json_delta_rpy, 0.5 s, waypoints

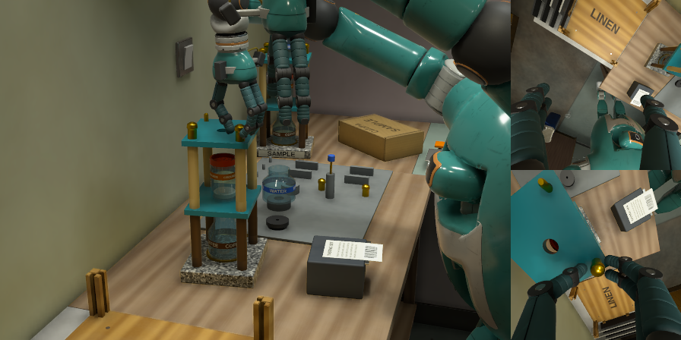R 507 -165 327, -6 0 -100, -69 73 4, 25, tips 0 -21 145, 12 21 146, -12 20 146. L 492 187 469, 0 0 -100, 0 -100 0, 126, tips 0 75 145, 12 -74 147, -12 -74 147. Base. Camera 671 1088 703, -14 -93 -34, -99 16 -1

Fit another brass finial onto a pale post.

{"right": {"position": {"x": -5.4, "y": -8.7, "z": 34.8}, "rotation": {"roll": 0.1, "pitch": 0.0, "yaw": 1.0}, "grip": 0.19, "thumb": {"thumb_x": 0.0, "thumb_y": 0.3, "thumb_z": 0.0}, "index": {"index_x": 0.0, "index_y": -0.3, "index_z": -0.1}, "middle": {"middle_x": 0.0, "middle_y": -0.7, "middle_z": 0.0}}, "left": {"position": {"x": 0.1, "y": 0.0, "z": -0.4}}, "base": {"forward": -0.1, "left": -0.1, "turn_left": 0.0}}
